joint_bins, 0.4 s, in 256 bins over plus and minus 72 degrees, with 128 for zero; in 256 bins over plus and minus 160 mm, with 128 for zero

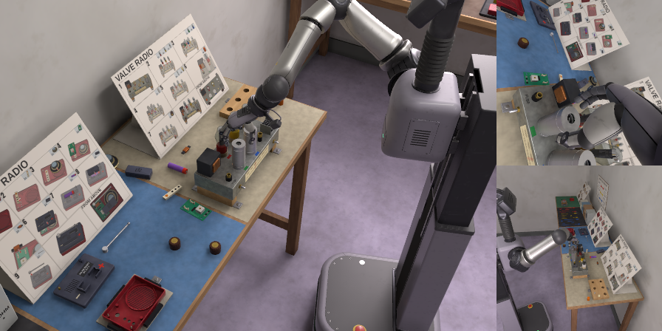R joints 127 16 51 104 -101 -46 82, 519 43 182, 0 0 -100, 98 20 0, 54, tips 12 6 104, 20 72 105, 5 73 105, -8 35 49. Torso joints 768. Base. Camera 311 1227 1289, 11 -70 -71, -99 -16 1

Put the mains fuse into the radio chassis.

130 128 128 128 130 128 126 189 128 128 128 128 127 128 128 128 128 128 127 132 128 128 128 128
